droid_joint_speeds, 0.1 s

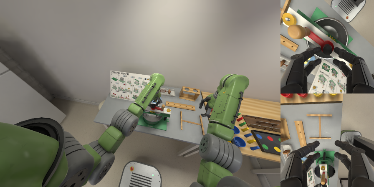R joints 17 -3 91 29 112 158 -86, 514 -329 294, 0 0 -100, -100 0 0, 40, tips 19 -28 147, 18 28 147, -18 28 146, -18 -28 146. L joints -21 12 72 19 46 -129 13, 560 14 210, 0 1 -100, -59 81 0, 33, tips 19 25 146, 18 -24 146, -18 -24 146, -18 24 146. Torso joints 833. Base. Camera 111 16 837, 64 14 -75, 22 -98 0

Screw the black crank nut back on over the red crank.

[0.00, 0.03, 0.03, -0.05, -0.02, 0.02, -0.02, 0.68, 0.000, 0.000, 0.000, 0.000, 0.000, 0.000, 0.000, 0.000, 0.000, 0.000, 0.000, 0.000, 0.01, -0.16, 0.30, -0.18, -0.01, 0.02, 2.00, 0.74, 0.000, 0.000, 0.000, 0.000, 0.000, 0.000, 0.000, 0.000, 0.000, 0.000, 0.000, 0.000, -0.012, 0.000, 0.000, 0.00]
